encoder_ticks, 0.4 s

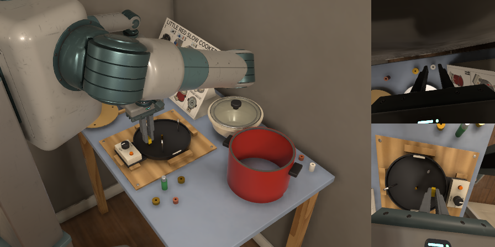R joints 67 9 -112 103 -120 72 33, 417 40 60, 0 0 -100, -94 33 0, 12. L joints 55 26 -54 42 48 -77 82, 746 415 62, 4 13 -99, 95 -33 0, 33. Torso joints 885. Base. Camera -306 -674 961, 62 46 -64, 58 -81 -2
2807,2149,772,3219,685,2868,2419,12,2672,2349,1429,2528,2594,1172,2982,33,885,0,0,2048

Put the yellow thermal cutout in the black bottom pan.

2797,2148,768,3206,678,2860,2413,0,2672,2349,1429,2528,2594,1172,2982,33,885,0,0,2048
